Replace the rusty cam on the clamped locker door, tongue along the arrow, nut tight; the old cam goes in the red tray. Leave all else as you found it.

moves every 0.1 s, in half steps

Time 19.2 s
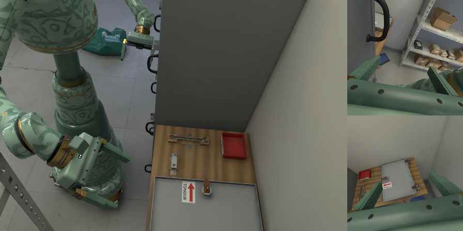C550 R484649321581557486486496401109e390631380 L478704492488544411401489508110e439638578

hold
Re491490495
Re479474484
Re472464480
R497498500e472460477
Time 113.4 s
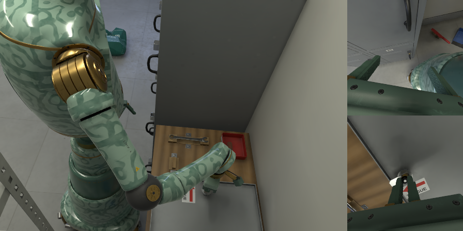C550 R554742365500600500458500409011e496669326 L469802486558581493459521411110e403694488

R500498500500616500500e492512507
R500498500500616500500
R500498500500614500500
R500498500498614501500
R500498500498614501500
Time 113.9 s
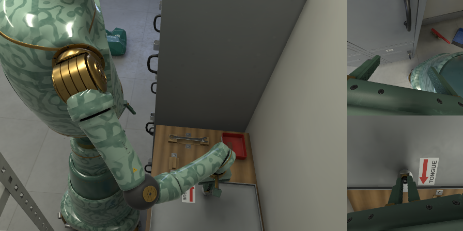C550 R554742365500600500400500495011e495672328 L469802486558581493459521411110e403694488

R500498500500616500500
R501498502500616500500e491512511
R501498502500614500500
R501498502500614500500
R501498502500614500500
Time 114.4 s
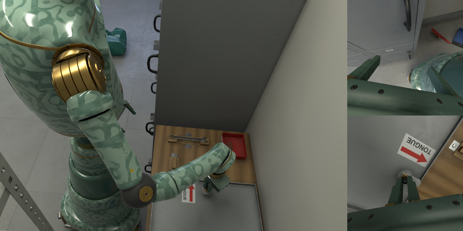C550 R554742365500600500450500587011e493675330 L469802486558581493459521411110e403693487

R501498502500614500500
R501498502500616500500
R503498500500616500500e491516514
R503498500500614500500
R503498500500614500500
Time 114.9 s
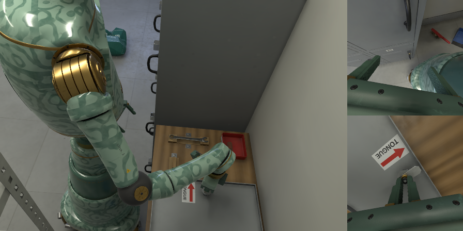C550 R554743365500600500554500584011e490678333 L469802486558581493459521411110e403694488

R503498500500616500500
R503496500500614500500
R503496500498608501500
R503496500499566498500
R503496500499522498500
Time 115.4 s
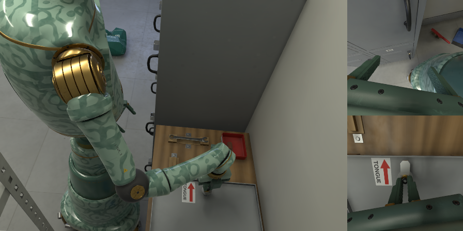C550 R554743365500600500599500517011e488681336 L469802486558581493459521411110e403694488

R503496500500504500500
hold
hold
R503496500499498498510
R503496500499498498508
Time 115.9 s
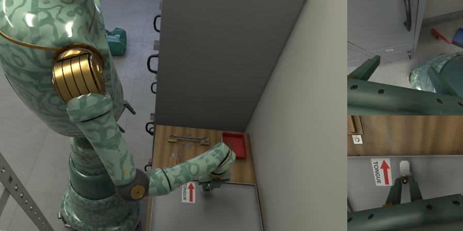C550 R554743365500600500599500516018e488681337 L469802486558581493459521411110e403694488

hold
hold
R498500501500492500500
R498500501500452500500
R500500500500408500500
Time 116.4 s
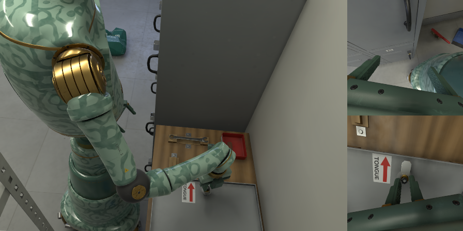C550 R554742365500600500592500540019e489681336 L469802486558581493459521411110e403694488

R500500500500388500500
R499500498501386502500
R498500501501386502500e506490489
R500500500500384500500
R500498500502384499500
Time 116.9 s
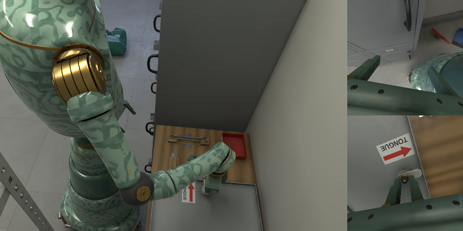C550 R554742365500600500518500598019e491677332 L469802486558581493459521411110e403694488

R499498498502386499500
R497500500500386500500
R500500500500384500500
R501500502500384500500
R500498500500386500500
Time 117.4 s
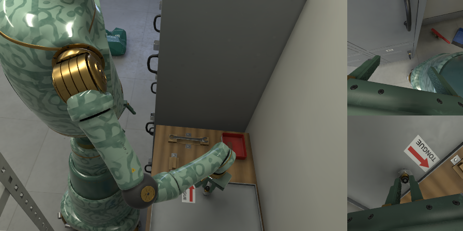C550 R555742365500600500415500552019e494673329 L469802486558581493459521411110e403694488

R499498498500386500500e503494495
R500500500500384500500
R498500501500386500500
R500498500502386499500
R499500498502384499500
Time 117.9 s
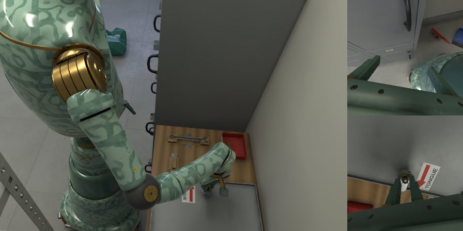C550 R555742365500600500414500449019e495671327 L469802486558581493459521411110e403694488

R499500498500384500500
R500498500500386500500
R500500500500386500500
R500500500502384499500
R500498500502386499500e502496499
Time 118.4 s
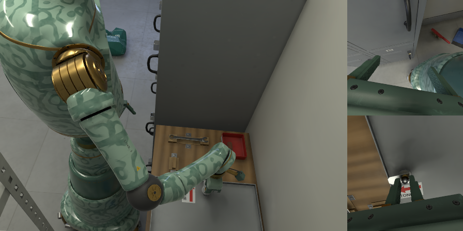C550 R555742365500600500506500400019e497668326 L469802486558581493459521411110e403694488

R498498501500386500500
R498500501500394500480
R500500500500434500500
R499500498500476500500
R499500498
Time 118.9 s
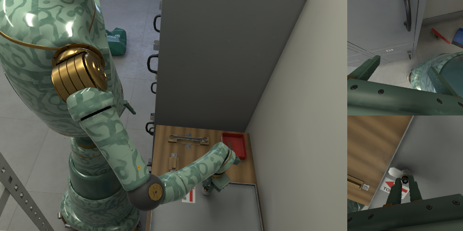C550 R554742365500600500563500423011e497667325 L469802486558581493459521411110e403694487

hold
hold
R500498500500508500500
R500498500500548500500
R500498500500592500500
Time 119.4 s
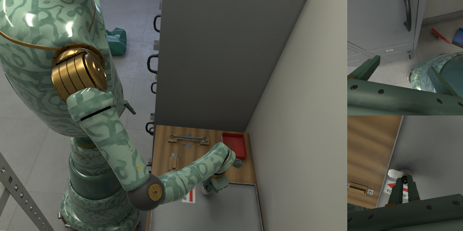C550 R554742365500600500542500409011e497668326 L469802486558581493459521411110e403694488

R500498500500612500500
R500498500500614500500
R500498500500614500500e492512507
R500498500500614500500
R500498500500614500500
